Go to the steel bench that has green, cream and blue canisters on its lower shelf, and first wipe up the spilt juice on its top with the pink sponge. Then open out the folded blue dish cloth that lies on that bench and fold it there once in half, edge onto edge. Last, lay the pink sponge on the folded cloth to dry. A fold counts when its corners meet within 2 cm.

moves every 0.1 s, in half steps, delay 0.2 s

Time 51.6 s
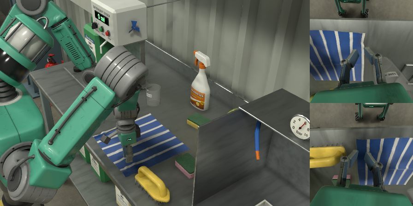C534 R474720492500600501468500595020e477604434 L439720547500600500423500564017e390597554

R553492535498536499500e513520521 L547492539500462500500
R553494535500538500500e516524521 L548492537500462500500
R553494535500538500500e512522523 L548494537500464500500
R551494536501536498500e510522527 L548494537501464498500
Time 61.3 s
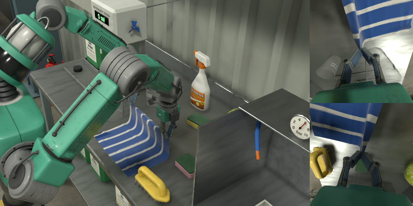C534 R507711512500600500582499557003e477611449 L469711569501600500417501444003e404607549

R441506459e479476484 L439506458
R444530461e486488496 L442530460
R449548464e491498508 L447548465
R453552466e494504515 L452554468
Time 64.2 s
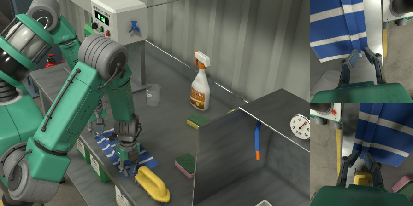C534 R473735489500600500582500557015e463604455 L435736544500600500417500444016e402603537

R504500505 L504500505
R502512501 L502512504
R498516499 L500518500
R498516499 L498516499
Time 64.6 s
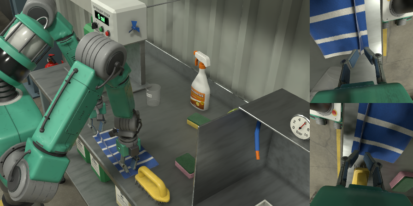C534 R474732489500600500582500557015e463602453 L436732545500600500417500444016e400601536

R498514499 L497514498e512514516
R498512499 L498510499
R497508501 L498508499
R498506499 L498506499
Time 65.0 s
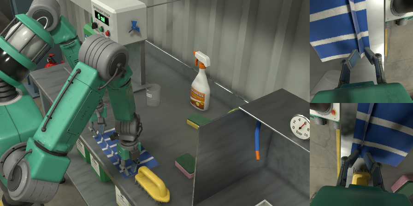C534 R474736489500600500582500557015e464605456 L436736545500600500417500444016e403604538

hold
R498500499 L497500501
R500480500e507494483 L499480502e487490511
R503456502e507480465 L502456504
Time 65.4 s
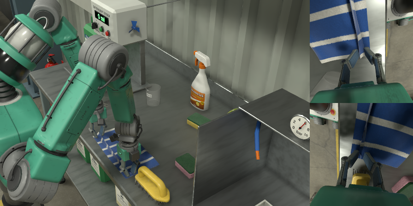C534 R474737489500600500582500557015e464605457 L436737545500600500417501444016e404605538

R511440509e507476456 L513440510
R521438516e510482459 L522436515
R526448519e512490468 L525448517
R523462516e512496479 L523462516
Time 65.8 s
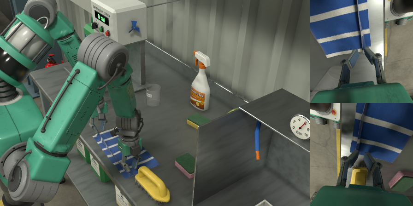C534 R476730490500600500582500557015e464601451 L438730546500600500417500444016e398600540

R512478507e508500491 L511480509
Re505502499
hold
R498498499 L498498499
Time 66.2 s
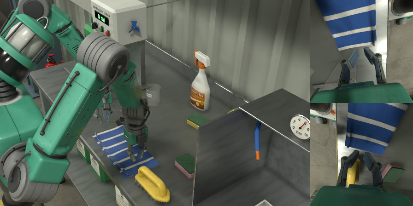C534 R481722493500600500582500557015e465599445 L443722549500600500417500444016e395597541

R498500499 L498500499
R493512496496500502500 L495512497498500503500
R486528492494500506500 L490526494496500507500
R483540490493502508500 L488540493492500509500
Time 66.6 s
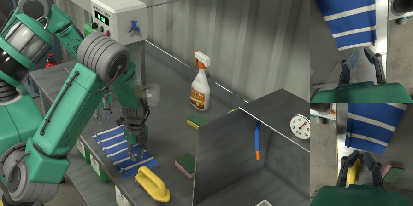C534 R481722493500600500582500557015e465599445 L443722549500600500417500444016e395598541

R483546490494502510500 L487546490492502509500
R486544492496500507500 L490542494
R491538495 L493536496499500502500
R495528497 L495528497
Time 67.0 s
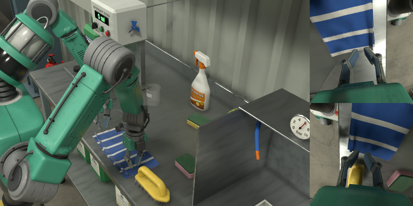C534 R478730491494600495583508556015e469604450 L440730548494600496417492444016e401603544

R496520500e513520510 L497520498
Re512514503 L498510499
R498504499500500500518 L498504499500500500517
L498502499
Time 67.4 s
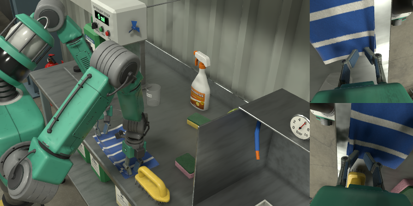C534 R477737491493600495582508556015e471609454 L440737548493600495417491444016e405607545

hold
hold
hold
hold
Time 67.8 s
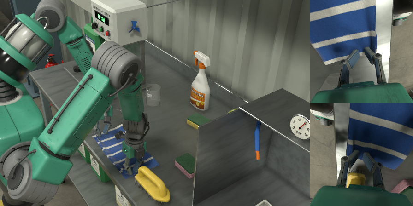C534 R477737491493600495582508556021e471609454 L440737547493600495417492444026e405608545

hold
R497502498503500495500 L497500498503500495500
R497504498508500491500 L497502498506500490500
R497506498510500487500 L497502498508500486500
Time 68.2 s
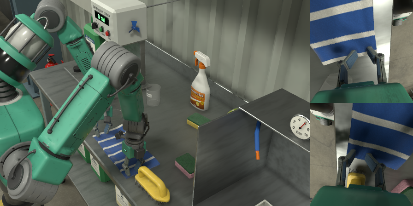C534 R477737491493600495582508556030e471609454 L440738547493600495417492444030e405608545

R498506499509500489500 L497504498509500489500
R498506499505500491500
L500506500502500497500
hold
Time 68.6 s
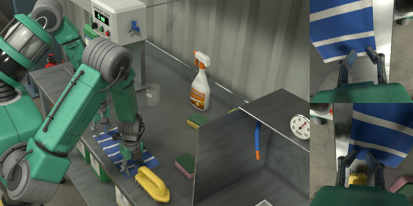C534 R476737491501600500583499556030e465606457 L439737547501600501417501444031e405606540

R500502500 L500500500
R500482500499500502500 L500482500
R502460501 L500460500499500502500
R505442503499500502500 L503442502
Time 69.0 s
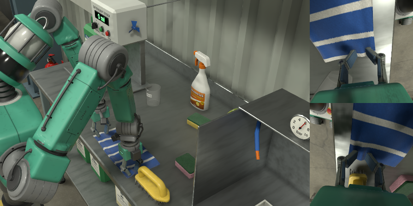C534 R476738491503600501583497556029e463606458 L440738547502600502417503444030e404606540

R509438505499500502500 L508436507499500502500
R511446509499500502500 L511444509498500503500
R511460509499500502500 L511460509e482488515
R506476506 L508478507e492496514
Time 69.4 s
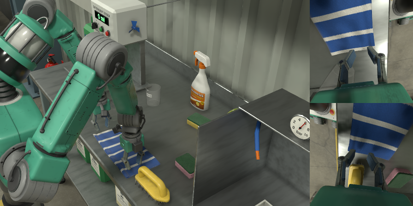C534 R478727492501600500583499556034e463601450 L441727548501600501417502444034e398600539

Le499500506
hold
hold
R520472502500500500540 L489466498
